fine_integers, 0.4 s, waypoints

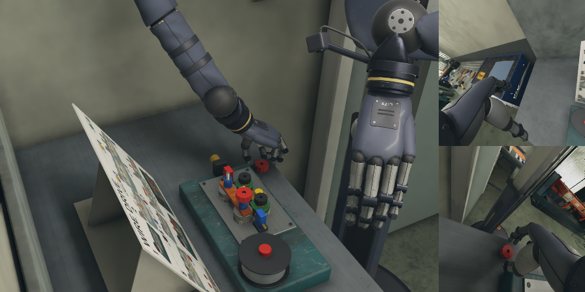R 90 -281 913, 0 0 -100, -43 90 0, 42, tips 15 20 124, 24 75 125, 6 77 125, -10 40 65, -21 39 59. L 503 -78 1239, 0 0 -100, -100 0 0, 96, tips 15 12 123, 21 -106 124, 4 -106 125, -13 -107 122, -28 -104 102. Camera 1074 -126 1739, -76 -20 -62, -26 97 0
8978,-28140,91306,6988,-30596,5,4169,1501,1950,12404,2366,7516,12535,600,7724,12474,-982,4038,6500,-2133,3911,5868,50298,-7786,123870,22216,-22211,-7,9600,1505,1196,12310,2112,-10564,12424,398,-10617,12530,-1256,-10692,12153,-2816,-10436,10223

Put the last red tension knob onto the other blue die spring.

8974,-28165,90084,6980,-30606,8,3653,1506,2276,12437,2344,7230,12524,599,7429,12502,-982,4037,6594,-2099,3916,5893,50267,-7848,123870,22313,-22116,-4,9600,1503,1195,12310,2112,-10563,12425,398,-10616,12531,-1257,-10692,12153,-2817,-10435,10223
